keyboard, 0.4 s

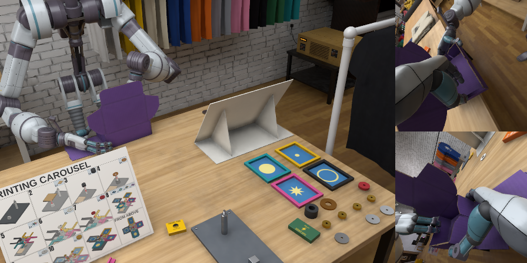R -471 865 1429, 83 1 56, 55 20 -81, 119, tips 21 -20 143, 30 145 141, 8 150 140. L -326 817 1528, 30 95 5, 80 -28 54, 35, tips 21 -31 153, 30 -85 154, 6 -86 154. Base. Camera 907, -2 52 85, 100 4 0

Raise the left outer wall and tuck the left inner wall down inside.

L> f10 x1
